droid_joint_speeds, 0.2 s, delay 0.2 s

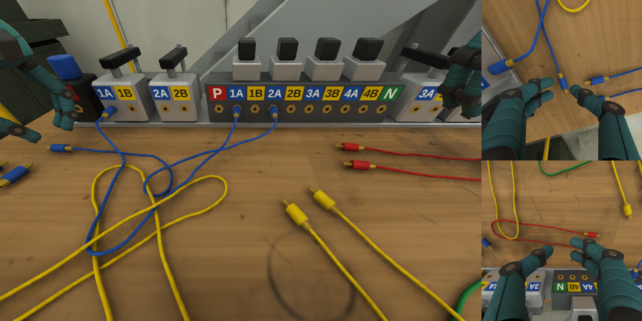R joints 83 82 -74 121 96 -81 -36, 381 -277 122, -1 0 -100, -6 100 0, 25, tips 0 -22 146, 12 21 146, -12 21 147. L joints 82 77 -85 105 93 -72 20, 435 319 53, -1 0 -100, -91 41 1, 25, tips 0 22 145, 12 -20 146, -12 -21 146. Torso joints 483. Base. Head 0 43. Camera 191 0 204, 73 0 -68, 0 -100 0

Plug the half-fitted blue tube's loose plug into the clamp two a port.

[0.00, 0.00, 0.00, 0.00, 0.00, 0.00, 0.00, 0.80, 0.000, 0.000, 0.000, 0.000, 0.000, 0.000, 0.000, 0.000, 0.000, -0.11, -0.08, -0.03, -0.07, -0.08, 0.09, 0.23, 0.82, 0.000, 0.000, 0.000, 0.000, 0.011, 0.000, 0.000, 0.010, 0.000, 0.000, 0.000, 0.000, 0.00, 0.00, 0.00]
